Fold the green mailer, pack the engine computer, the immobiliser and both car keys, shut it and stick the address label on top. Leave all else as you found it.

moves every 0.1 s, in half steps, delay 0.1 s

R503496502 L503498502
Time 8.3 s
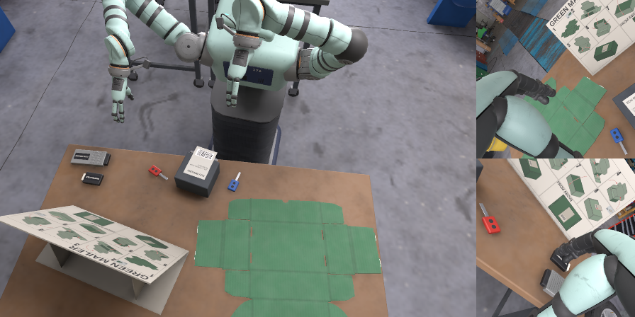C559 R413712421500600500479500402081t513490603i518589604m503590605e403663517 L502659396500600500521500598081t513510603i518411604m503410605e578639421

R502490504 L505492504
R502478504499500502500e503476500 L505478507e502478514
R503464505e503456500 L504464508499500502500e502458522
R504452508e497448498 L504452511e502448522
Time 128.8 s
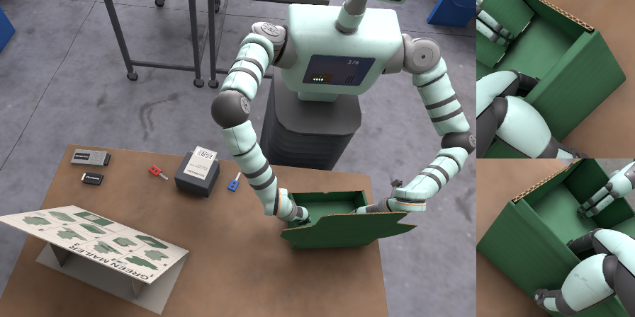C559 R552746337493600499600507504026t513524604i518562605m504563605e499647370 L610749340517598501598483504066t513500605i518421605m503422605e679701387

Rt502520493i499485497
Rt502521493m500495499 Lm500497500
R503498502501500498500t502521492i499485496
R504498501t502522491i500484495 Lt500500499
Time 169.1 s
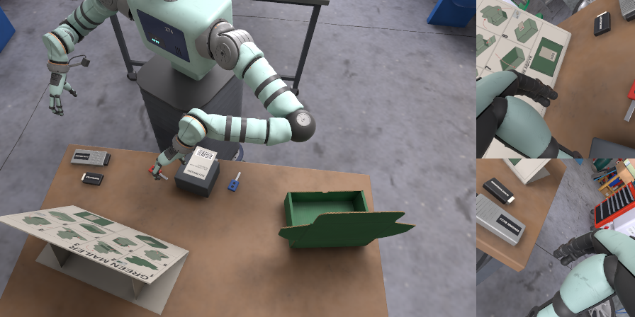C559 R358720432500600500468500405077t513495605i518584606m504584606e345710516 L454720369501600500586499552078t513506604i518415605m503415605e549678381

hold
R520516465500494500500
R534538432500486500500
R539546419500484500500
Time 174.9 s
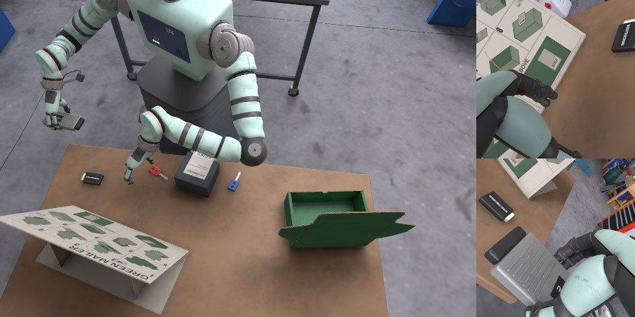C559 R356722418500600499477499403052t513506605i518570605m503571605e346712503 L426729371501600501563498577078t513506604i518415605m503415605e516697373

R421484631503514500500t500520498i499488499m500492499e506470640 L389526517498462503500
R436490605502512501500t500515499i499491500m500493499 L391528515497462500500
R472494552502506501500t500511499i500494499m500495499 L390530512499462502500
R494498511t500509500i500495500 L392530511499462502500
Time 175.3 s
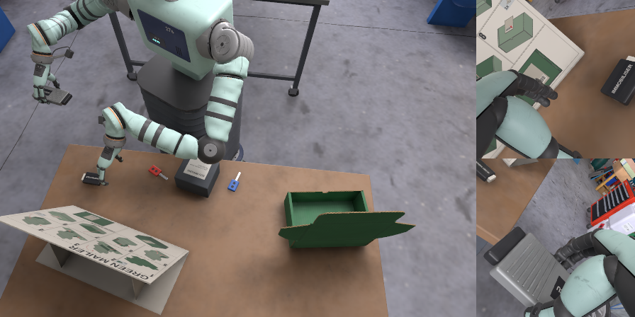C559 R342720442500600499468499405053t513505605i517571606m504571605e346706530 L401735374501600501539499592078t513506604i518415605m503415605e486704378

Rt500514499i500492499m500494499 L390530509499462502500
Rt501522498i500487499m500491499 L417522511498470503500
Rt502530495i500483498m500489498 L464508507
R505494504 L495498503498496503500
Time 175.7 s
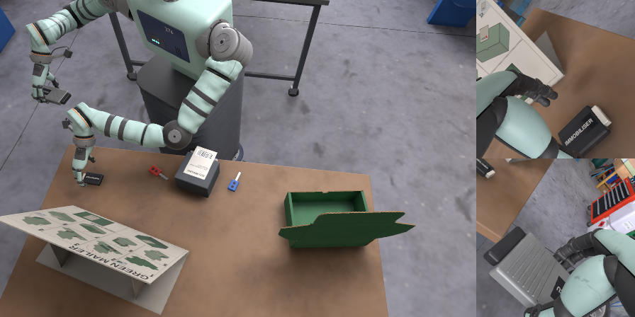C559 R341720442500600500468500405053t513505604i518570605m504571605e346705532 L380741376501600501516499599078t513506604i518415605m503415605e460703390

Rt501528496i499484498
Rt501525496i499485498m500490498
Rt501522498i499487499m500491499
Rt501520498i500489499m500492498
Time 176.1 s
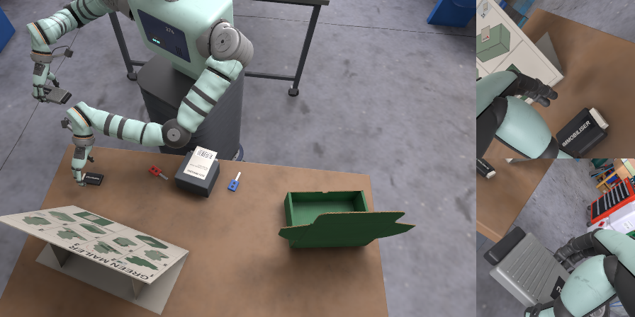C559 R342720442500600500468500405052t513505604i518570605m503571605e346705532 L381741376500600500515500599078t513506604i518415605m503415605e459703391

R503498500t501518498i500490499 L500498500
Rt501517499m500493499
L503496500
hold
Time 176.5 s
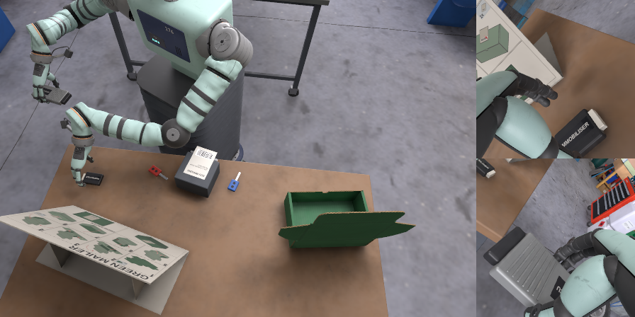C559 R342720442500600500468500405053t513505604i518570605m503571605e346705532 L380741376500600500515500599078t513506604i518415605m503415605e459703391

Rt501521498i499489499m500492498
Rt501524497i499487499m500491498 L503500500t500496500i500503500m500503500
Rt501525497 L503516500t500490500i500508500m500509500
L504532501t500487500i500512500m500512500
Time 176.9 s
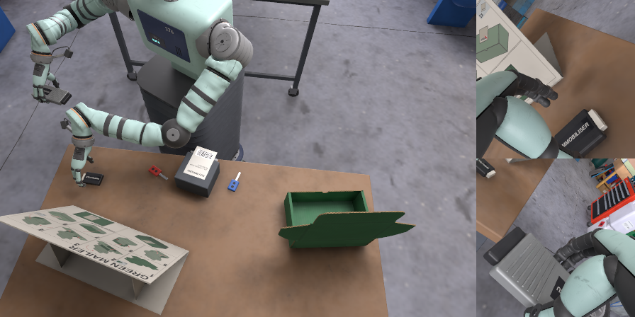C559 R342720442500600500468500405053t513505604i517570605m503570605e346705532 L380742376500600500515500599074t513504604i518417605m503417605e459703391

Rt501523498i500487499 L504534501t500487500i500511500m500512500
L503530500t500486500i500511500m500512500
L503522500t500492500i500511500m500512500
Rt501524497i500486499 L503512500t500495500i500510500m500507500
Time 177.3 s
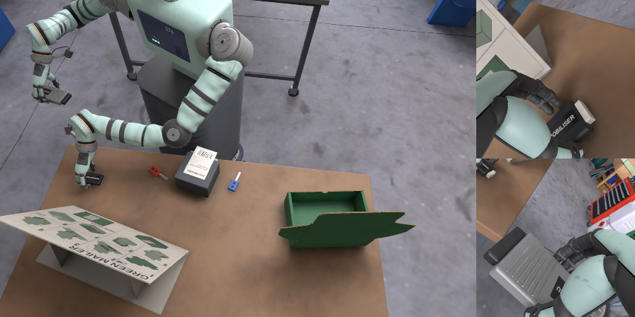C559 R342720442500600500468500405053t513505605i517570605m503570605e346705532 L380750376500600500515500599044t513488604i518431606m503432605e459704392

Rt501527496i500485498m501490498 L504504501t500501500i500505500m501500500
Rt501528495i500484498 Lt500496500i500501500m501500500
Lt501489499i500504499m500502500
Rt501527496 Lt501482497i500508498m500505499
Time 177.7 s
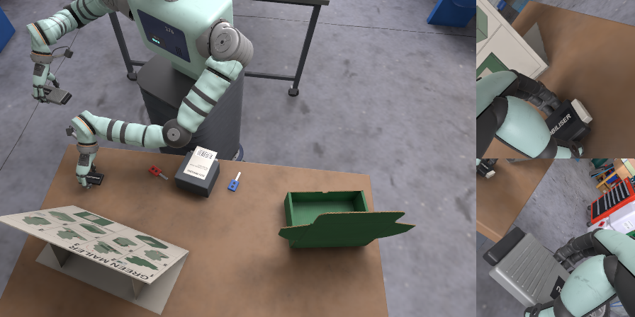C559 R342720442500600500468500405052t513506605i518570605m504571605e346705532 L380751376500600500515500599040t513487605i518436606m504435605e459705392

Rt501525496i499485498 Li500509498
Rt501523498i499487499m500491499 Lt501483496i500511498m500507498
Rt501520498i499489499m500492499
Rt501518499i500490499 Lt501483497
Li499511498
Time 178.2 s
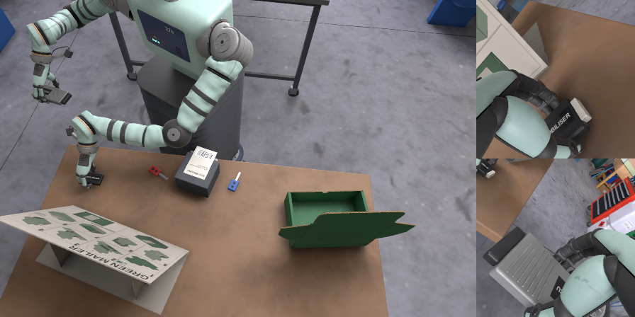C559 R342720442500600500468500405053t513505605i518570605m504571605e346705532 L380751376500600500515500599037t513485604i518436605m504435605e459705392

hold
Rt501524497i499488499m500491498
Rt501527496i499486498m500490498
Rt502528496i499485498
hold
Rt501526496i500486498 L502490501
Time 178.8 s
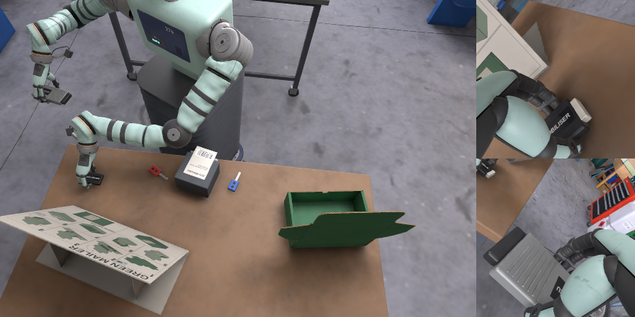C559 R342720442500600500468500405052t513505605i517570605m504570605e346705532 L380751376500600500515500599037t513485604i517436605m504435605e459705392

Rt501524497m500491498 L502474501e498490490
Rt501523497i500487499 L503432500e496482486
Rt501522497i500488499 L504396501500504500500e496480486
Rt501521498m500492498 L509408502500514500500e506482479
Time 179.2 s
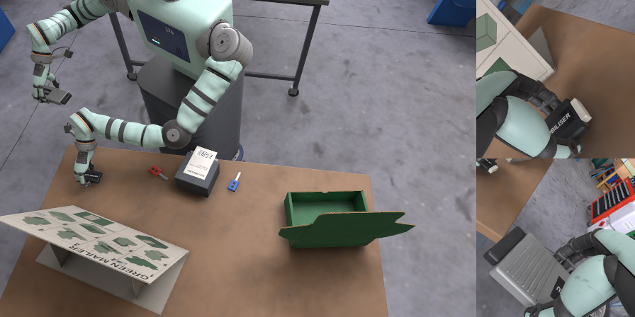C559 R342720442500600500468500405052t513505605i518570605m503570605e346705532 L380744376500600500515500599037t513485604i517436605m504435605e459703390

L518438499500526500500
Rt501520498i500489499 L537454496500534500500
L555462493500538500500
Rt501521498i499488499 L576466492501540498500
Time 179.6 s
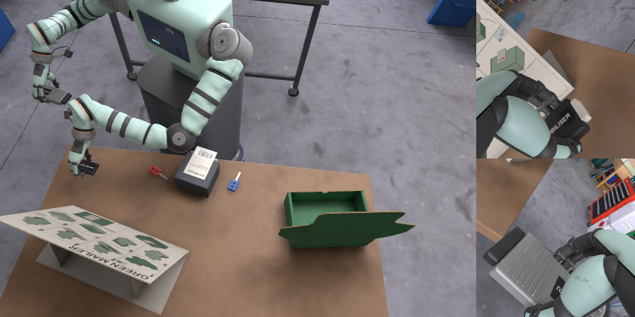C559 R342720442500600500468500405053t513505605i518570605m503571605e346705532 L384729375500600500532500595037t513485604i517436605m504435605e465701384

L594470491501540498500
L612474488501538498500
Rt501522498m500491499 L631478484501538498500
L649482483501540498500
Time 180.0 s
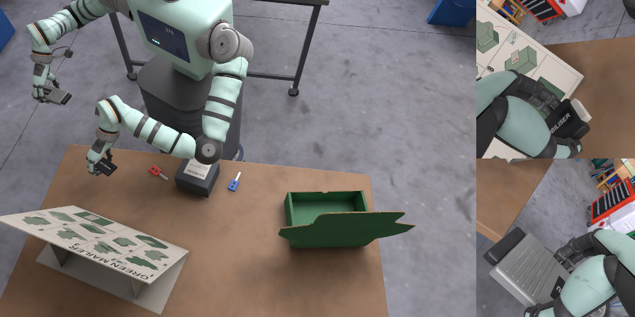C559 R342720442500600500468500405053t513505605i517570605m503571605e346705532 L403723373499600500559500581037t513485604i517436605m504435605e487701375

L666486482501540498500
Rt501523497i500487499 L681492478501538498500
Rt501524497i500486499m501490498 L680494480501536498500
L613494490501524498500
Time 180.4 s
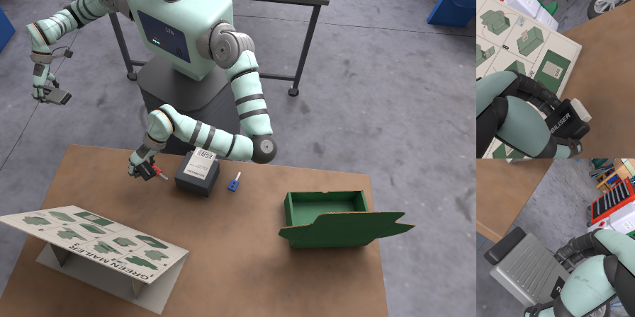C559 R342720442500600500468500405053t513505605i517570605m503571605e346705532 L439721369499600500580501560037t513485604i517436605m504435605e530695376

L538496497
hold
hold
hold
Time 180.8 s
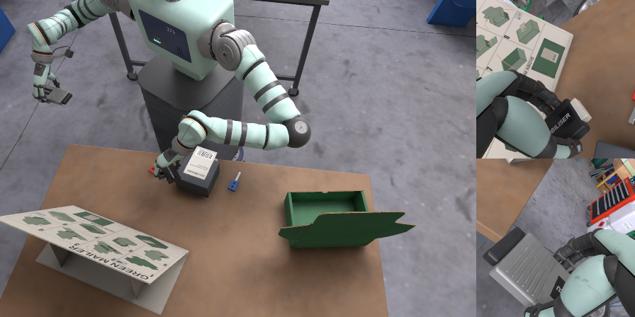C559 R342720442500600500468500405053t513505605i518570606m504571605e346705531 L453720367500600500586500551037t513485604i517436605m504435605e546687382

L505496504
L506494505
L506494505
hold
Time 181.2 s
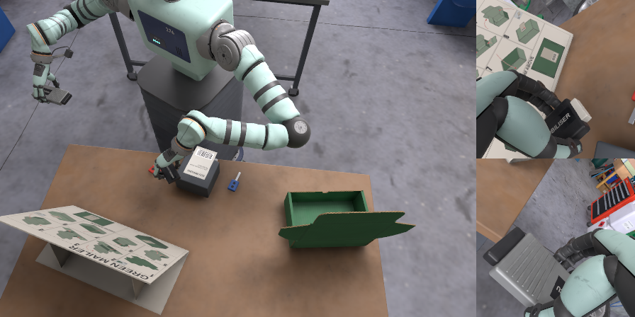C559 R342720442500600500468500405053t513505605i518570606m504571605e346705532 L453720367500600501586500552037t513485604i517436605m504435605e547686382

hold
hold
hold
hold
B500504503
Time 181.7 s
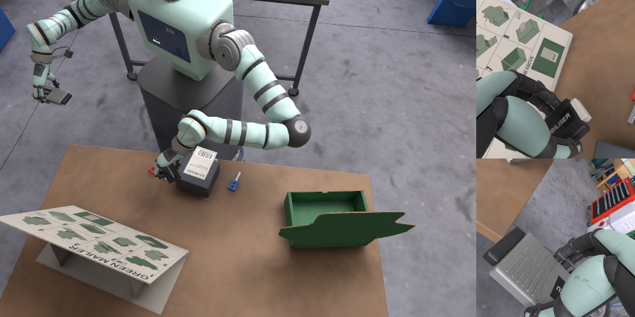C559 R342720442500600500468500405053t513505605i518570606m504571605e346705532 L453720368500600501586500552037t513485604i517436605m504435605e547686383

B499513509
B497522515
B496530520
B495539526
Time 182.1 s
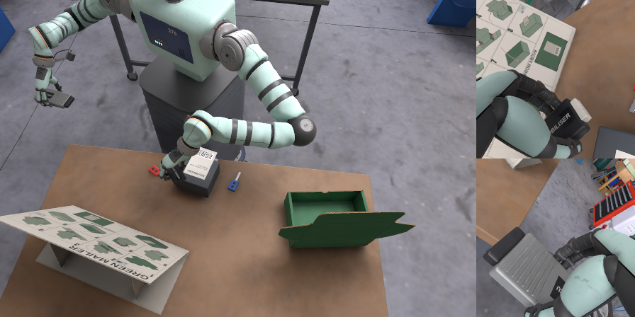C559 R347721437500600500470500405053t513505605i518570606m504571605e349705526 L460720366501600500584499554037t513485604i517436605m504435605e554686383

B494546531
B493552535
Lt500483496 B492557539
B491562542
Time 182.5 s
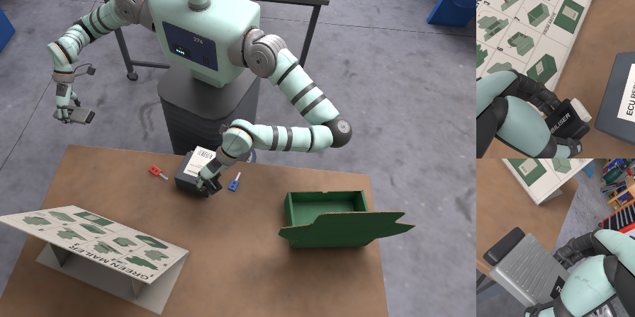C559 R370720418500600500479500402053t513505605i518570606m504571605e364705507 L489720357500600501579499561037t513485604i517436605m504435605e581686383

B490565544
B490567545
B490568546
B490568547
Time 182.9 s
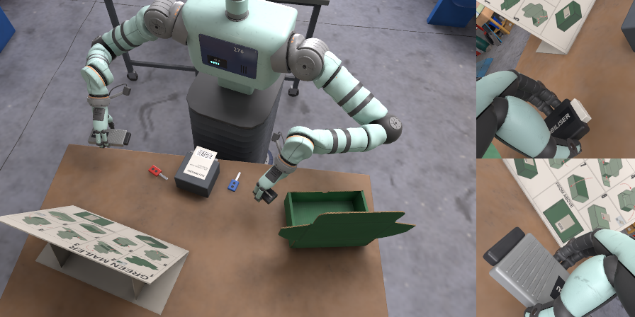C559 R406720395500600500492500400052t513505605i518570606m504571605e388705483 L532720351500600501570500571037t512485604i517436605m504435605e619686389

B490567546
B490564543
L499496504498500499500 B491560541
B492556538
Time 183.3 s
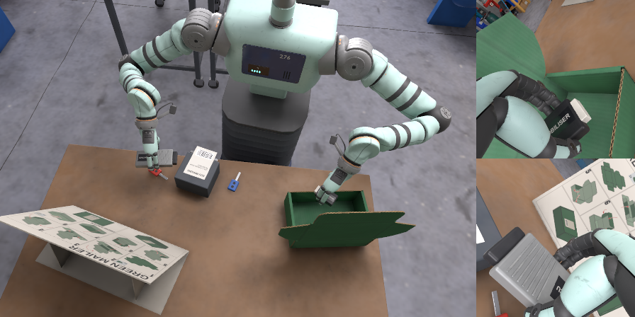C559 R447720376499600500506500400052t513505605i518570606m504571605e416705461 L578720350500600501560500580037t512485604i517436605m504435605e658686400

B493550534
B494543529
B495536524
B497528519
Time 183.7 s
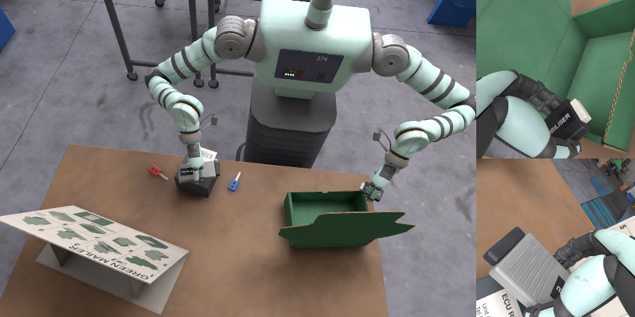C559 R479720366499600500517500401052t513505605i518570606m504571605e439705447 L612720354500600500551500586037t512485604i517436605m504435605e686686411

B498520513
B499511507
hold
hold
